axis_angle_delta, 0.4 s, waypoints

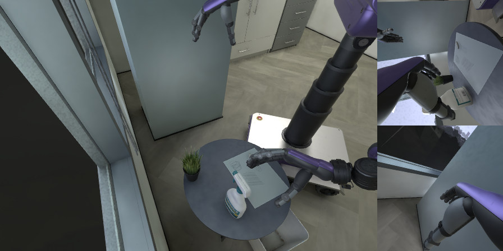R 657 88 970, 0 0 -100, 100 0 0, 168, tips 26 -18 216, 37 182 218, 7 183 219, -22 184 213, -49 181 180. L 268 630 640, 65 56 -52, -68 73 -6, 155, tips 26 9 218, 37 -173 219, 7 -173 219, -22 -174 213, -49 -174 184. Camera 439 1057 1413, 24 -61 -75, -94 -33 -4

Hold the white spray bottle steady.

right position: 0.0 0.0 0.0
left position: 0.5 0.4 -3.5; rotation: 0.96 -0.15 0.22 6.2; gripper: 15.5; thumb: 0.0 0.0 0.0; index: 0.0 0.0 0.0; middle: 0.0 0.0 0.0; ring: 0.0 0.1 0.0; little: 0.0 0.0 0.1
